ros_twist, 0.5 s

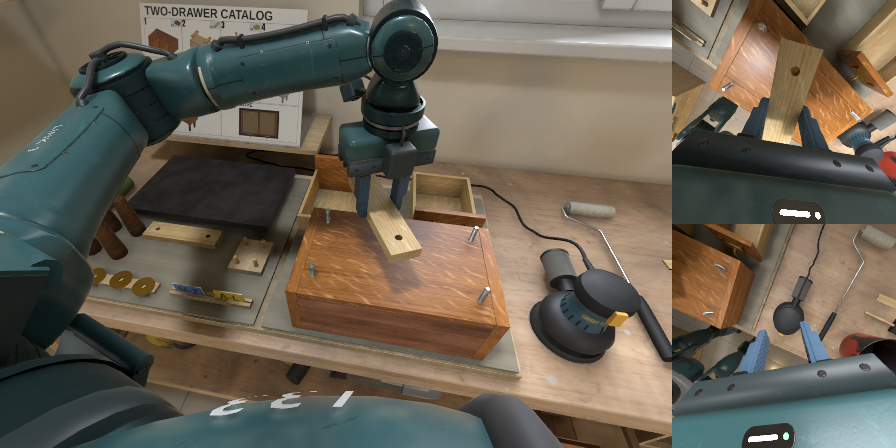R 534 -225 313, 18 24 -95, 79 -61 0, 44. L 432 129 245, 0 1 -100, 67 -74 -1, 41. Base. Head 26 45. Camera 102 36 543, 63 31 -71, 44 -90 0

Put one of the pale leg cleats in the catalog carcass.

right_twist: {linear: {x: 0.000, y: 0.000, z: 0.000}, angular: {x: 0.00, y: 0.00, z: 0.00}}
right_gripper: {position: 0.044}
left_twist: {linear: {x: 0.065, y: -0.214, z: 0.025}, angular: {x: -0.01, y: 0.00, z: -0.62}}
left_gripper: {position: 0.031}
cmd_vel: {linear: {x: 0.000, y: 0.000}, angular: {z: 0.000}}
head: {pan: 0.00, tilt: 0.00}
